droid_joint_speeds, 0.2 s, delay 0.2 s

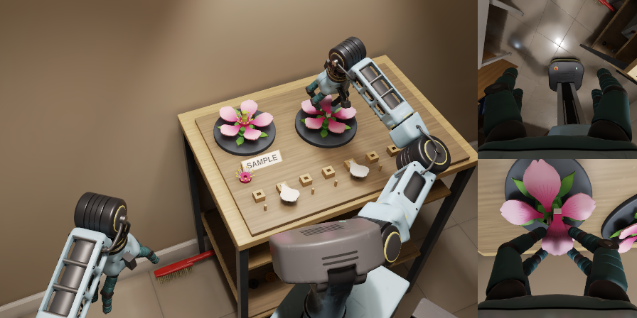R joints -28 84 55 85 -105 97 111, 410 -632 122, 28 -17 -95, 56 83 2, 30, tips 19 -23 131, 19 23 131, -19 24 131, -19 -23 131. L joints 115 35 -86 98 -66 104 -23, 426 108 188, 0 0 -100, 0 -100 0, 112, tips 19 66 131, 19 -66 131, -19 -66 131, -19 66 131. Torso joints 571. Base. Camera -63 353 1132, 40 -51 -76, -79 -61 -1

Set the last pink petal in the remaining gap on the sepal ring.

[-0.18, 0.25, -0.24, -0.35, 0.07, -0.24, 0.56, 0.86, 0.000, 0.000, 0.000, 0.000, 0.000, 0.000, 0.000, 0.000, 0.000, 0.000, 0.000, 0.000, 0.00, 0.00, 0.00, 0.00, 0.00, 0.00, 0.00, 0.00, 0.000, 0.000, 0.000, 0.000, 0.000, 0.000, 0.000, 0.000, 0.000, 0.000, 0.000, 0.000, 0.000, 0.000, 0.000, 0.00]
